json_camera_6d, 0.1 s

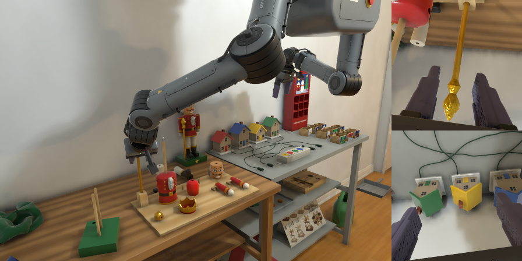R 463 -201 1430, -5 86 51, -78 29 -56, 94. L -188 91 878, -24 44 87, -94 14 -32, 42. Base. Camera 520, -5 -96 -27
{"right": {"position": [0.463, -0.201, 1.430], "rotation": [0.628, 0.428, -0.650, -0.776, 0.289, -0.560], "gripper": 0.094}, "left": {"position": [-0.188, 0.091, 0.878], "rotation": [0.263, 0.887, -0.379, -0.936, 0.139, -0.325], "gripper": 0.042}, "base": [0.000, 0.000, 0.000]}

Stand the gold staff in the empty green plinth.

{"right": {"position": [0.463, -0.201, 1.430], "rotation": [0.628, 0.428, -0.650, -0.776, 0.289, -0.560], "gripper": 0.094}, "left": {"position": [-0.188, 0.093, 0.881], "rotation": [0.263, 0.887, -0.380, -0.935, 0.138, -0.326], "gripper": 0.042}, "base": [0.000, 0.000, 0.000]}
